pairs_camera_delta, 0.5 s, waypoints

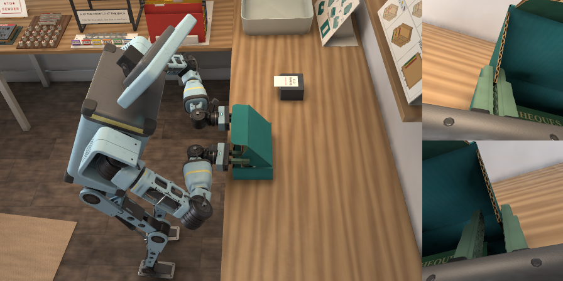R 144 70 1765, 99 4 -11, -10 78 -62, 22. L 153 -100 1911, 100 -3 -5, -1 72 -69, 2. Base. Camera 2265, -7 -66 -75

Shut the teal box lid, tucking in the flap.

R: position x=-65 y=+21 z=-27 rotation rx=-0.9 ry=-1.1 rz=+0.2 grip=+38 | L: position x=+0 y=-1 z=+0 rotation rx=+0.2 ry=+0.4 rz=-0.6 grip=-2 | base forward=+0 left=+0 turn_left=+0.0
